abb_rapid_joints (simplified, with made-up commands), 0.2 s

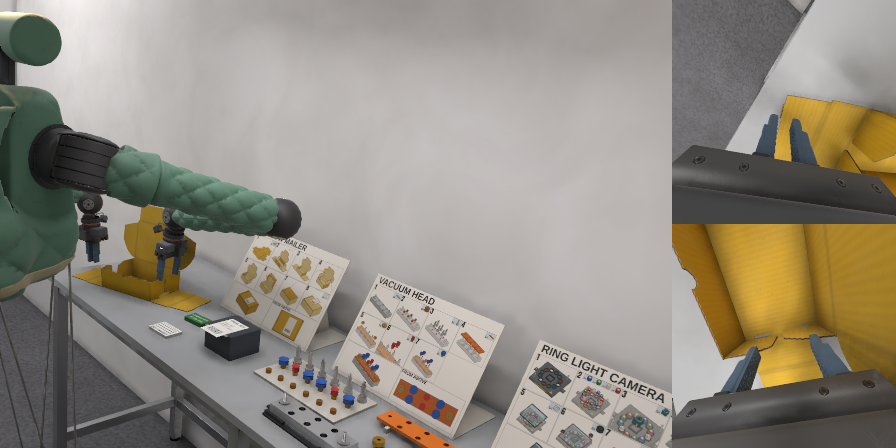R joints 72 34 -97 109 71 -73 -12, 657 -24 929, 0 11 -99, 100 0 0, 69. L joints 82 58 -113 107 80 -58 52, 683 336 892, 0 -10 -99, 2 -99 10, 18. Torso joints 850. Base. Camera -1049 -1395 1704, 88 40 -25, 43 -89 11
T_ROB_R: MoveAbsJ [71.9,34.4,-97.2,109.4,70.7,-72.7,-12.5], v10, fine, tool0;
T_ROB_R: g_MoveTo 69.0;
T_ROB_L: MoveAbsJ [82.1,58.3,-113.4,106.8,79.6,-57.7,52.0], v10, fine, tool0;
T_ROB_L: g_MoveTo 18.0;
Set_torso [850.3];
Set_base [0.0,0.0,0.0];

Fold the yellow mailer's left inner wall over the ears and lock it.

T_ROB_R: MoveAbsJ [71.3,34.2,-97.8,109.1,69.9,-72.4,-12.3], v30, fine, tool0;
T_ROB_R: g_MoveTo 70.2;
T_ROB_L: MoveAbsJ [80.6,58.0,-113.6,106.3,78.6,-56.6,51.6], v100, fine, tool0;
Set_torso [849.4];
